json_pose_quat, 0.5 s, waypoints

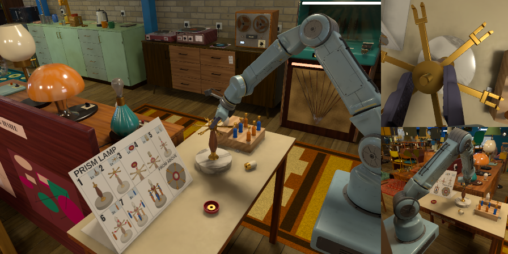R 668 -82 208, 53 22 -82, 38 -92 0, 37. Camera 114 850 760, 52 -71 -47, -82 -56 -6
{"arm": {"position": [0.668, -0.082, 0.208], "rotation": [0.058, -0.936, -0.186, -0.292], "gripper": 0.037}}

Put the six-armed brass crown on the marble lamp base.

{"arm": {"position": [0.668, -0.082, 0.205], "rotation": [0.059, -0.936, -0.189, -0.292], "gripper": 0.052}}
